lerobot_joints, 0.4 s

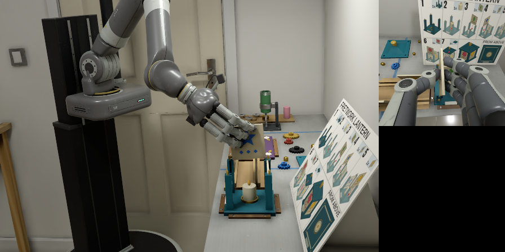R joints -16 38 -39 113 93 61 -57, 735 -35 195, 71 37 -60, 49 -87 5, 0, tips 0 -13 175, 30 9 178, 0 9 178, -30 10 178. Torso joints 761. Base. Camera 1419 -973 568, -66 70 -28, 74 67 -7
{"j1.pos": -15.6, "j2.pos": 37.8, "j3.pos": -38.7, "j4.pos": 112.7, "j5.pos": 92.7, "j6.pos": 61.0, "j7.pos": -56.7, "grip.pos": 0, "thumb_x.pos": 0.0, "thumb_y.pos": -12.9, "thumb_z.pos": 175.3, "index_x.pos": 30.3, "index_y.pos": 9.0, "index_z.pos": 178.4, "middle_x.pos": 0.0, "middle_y.pos": 9.5, "middle_z.pos": 177.8, "ring_x.pos": -30.3, "ring_y.pos": 9.7, "ring_z.pos": 177.6, "t1.pos": 761.3, "forward.pos": 0.0, "left.pos": 0.0, "turn_left.pos": 0.0}

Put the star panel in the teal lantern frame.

{"j1.pos": -16.5, "j2.pos": 38.3, "j3.pos": -39.2, "j4.pos": 111.5, "j5.pos": 90.7, "j6.pos": 58.9, "j7.pos": -53.1, "grip.pos": 0, "thumb_x.pos": 0.0, "thumb_y.pos": 8.5, "thumb_z.pos": 164.0, "index_x.pos": 30.3, "index_y.pos": -3.6, "index_z.pos": 173.2, "middle_x.pos": 0.0, "middle_y.pos": -1.2, "middle_z.pos": 173.3, "ring_x.pos": -30.3, "ring_y.pos": -1.2, "ring_z.pos": 172.9, "t1.pos": 761.3, "forward.pos": 0.1, "left.pos": 0.0, "turn_left.pos": 0.0}
